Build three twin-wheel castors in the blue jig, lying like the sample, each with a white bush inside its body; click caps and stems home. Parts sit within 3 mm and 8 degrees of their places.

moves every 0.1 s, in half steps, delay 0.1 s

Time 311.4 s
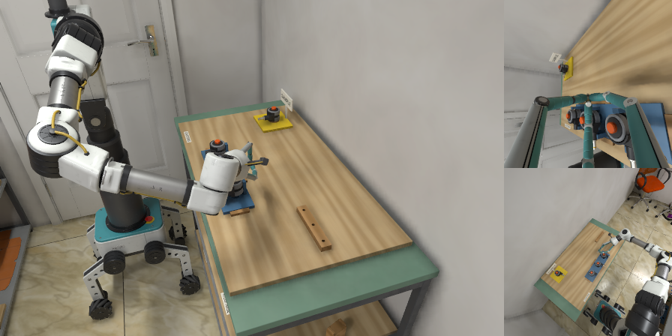C536 R488657481521549585465585460006t500491699i508504699m492505700e383604418

R364510581524536470500e276610572
R369514582522542469500
R380518578518548469500t500512496i482491492m517488491
R391522573514550472500
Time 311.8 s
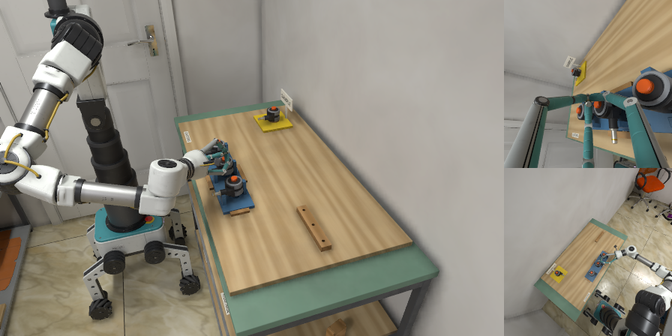C536 R467659495545531584474594479006t500491699i508504699m492506700e345623429

R403526571510554473500e310556696
R413528569509554475500e332532711
R422534564507556476500e357514731
R431540560507556478500e388506750
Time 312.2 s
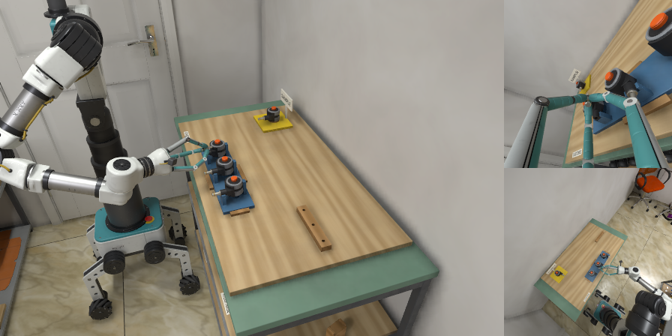C536 R451662506574515565486599493005t500491699i507504699m492506699e309634462

R441550558506556480500e422496759
R456554553505548485500e459492720
R477558542502532489500i484492493m517487492e490500641
R493548526e504508565
